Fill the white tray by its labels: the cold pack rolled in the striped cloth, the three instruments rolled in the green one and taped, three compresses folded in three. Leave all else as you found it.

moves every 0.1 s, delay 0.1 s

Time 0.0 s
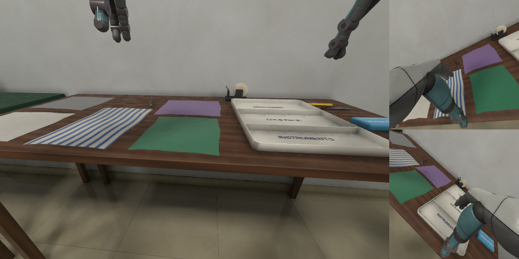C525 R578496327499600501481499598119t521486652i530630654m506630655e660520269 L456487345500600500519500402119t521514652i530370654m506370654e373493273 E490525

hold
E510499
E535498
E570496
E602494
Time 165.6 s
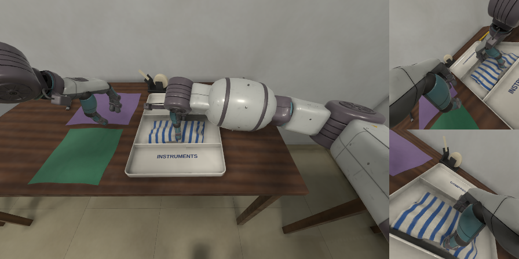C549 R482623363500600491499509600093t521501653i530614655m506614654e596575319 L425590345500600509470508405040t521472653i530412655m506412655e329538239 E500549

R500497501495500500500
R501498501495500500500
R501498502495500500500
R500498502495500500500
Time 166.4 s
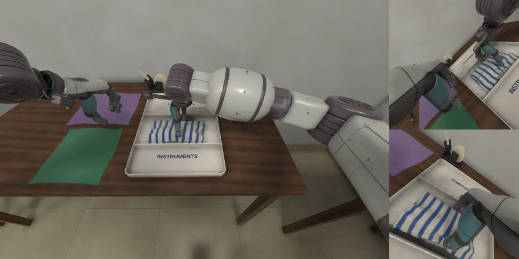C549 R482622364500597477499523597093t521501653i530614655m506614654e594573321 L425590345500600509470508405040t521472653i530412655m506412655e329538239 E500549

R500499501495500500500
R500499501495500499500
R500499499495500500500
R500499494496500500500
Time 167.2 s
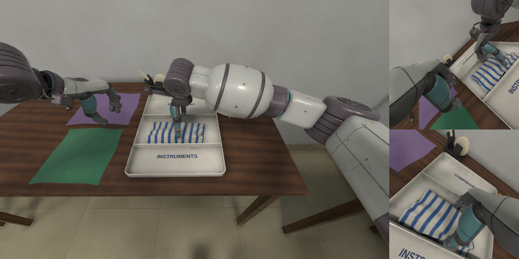C549 R482621360500594466500534594093t521501653i530615655m506614654e593574321 L425590345500600509470508405040t521472653i530412655m506412655e329538239 E500549

R500500493i500499500
hold
Ri500498500
hold
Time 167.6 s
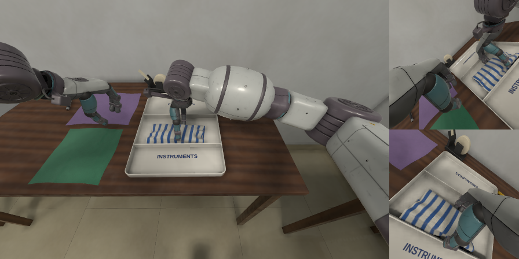C549 R482621357500594466500534594093t521501653i530615655m506614654e594574321 L425590345500600509470508405040t521472653i530412655m506412655e329538239 E500549

hold
R500497504
R500493507t500502500i500497500m500498500e499492503
R501485510504500500500t500503500i500498500m500499500
R502479510509500500500t500508501i500496501m500497500
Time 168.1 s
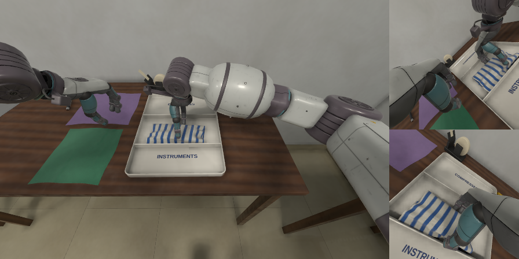C549 R482619359500594466499534594091t521502653i530612655m506614654e593573321 L425590345500600509470508405040t521472653i530412655m506412655e329538239 E500549

R505475509512500500500t500503500i500497500
R507475508512500500500t500505500i500495500m500495500
R510480509510500500500m500495500
R513486512508500500500t500504500i500496500m500495500
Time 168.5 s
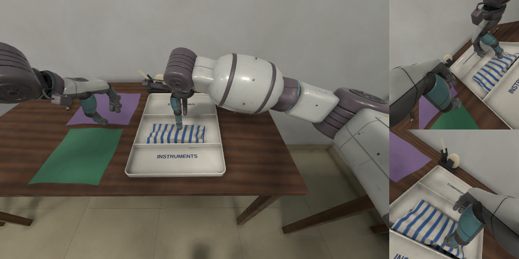C549 R485609364500598482499518598081t522508653i530608655m506610654e596568322 L425590345500600509470509405040t521472653i530412655m506412655e329538240 E500549

R517490514506500500500t500504500i500496500m500495500e516491495
R520491514505500500500i500498500m500499500e518490494
R524492514506500500500t500509500i500494500m500497500
R527493514506500500500t500501500i500498500
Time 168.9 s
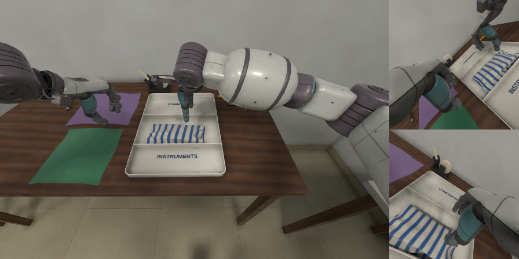C549 R492605370500600491499509600072t522512653i530604655m506605654e602564320 L425590345500600509470508405040t521472653i530412655m506412655e329538239 E500549

R530495515505500500500t500503500i500496500m500495500
R529496514505500500500t500502500i500497500m500495500
R524498511504500500500t500501500i500499500m500499500
R517499507503500500500t500506500i500496500m500499500e514495492
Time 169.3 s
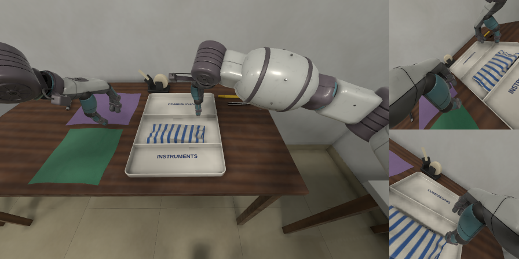C549 R503603376500600498499502600063t522516653i530599655m506600655e612563315 L425590345500600509470509405040t521472653i530412655m506412655e329538239 E500549

R509500504t499500500i500499500m500498500e508495496
R503500502t500503500i500497500m500498500e504498498
Rt500499500i500501500m500498500
hold
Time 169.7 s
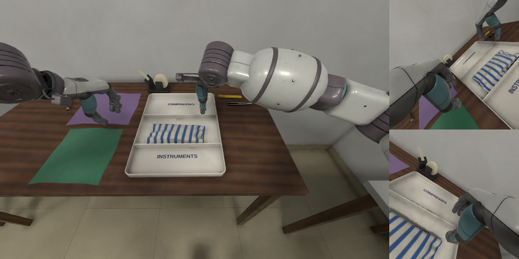C549 R507603377500600500499500600060t521518653i530597655m506599655e616562313 L425590345500600509470509405040t521472653i530412655m506412655e329538239 E500549

hold
Rt500496501i499505501m500494498
Rt500487501i497512501m500475485
Rt500478501i494523500m501460462
Rt501478499i493522498m502464452
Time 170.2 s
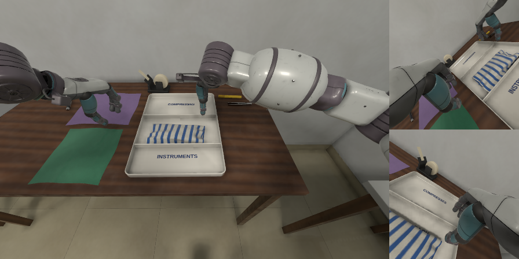C549 R507603377500600500499500600063t521510654i528607656m506581646e616562313 L425590345500600509470508405040t521472653i530412655m506412655e329538240 E500549

Rt501483498i495515498m502481460
Rt500489497i497509497m501495475
hold
Ri500503499m500500494
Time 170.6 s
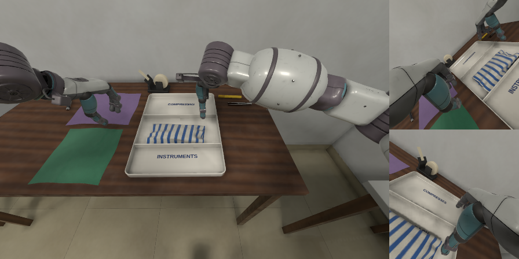C549 R507603377500600500499500600080t522490653i522626654m508554599e616562313 L425590345500600509470508405040t521472653i530412655m506412655e329538240 E500549

hold
hold
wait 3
R503500502t500502501i500497501
R508500504t500504501i500496501
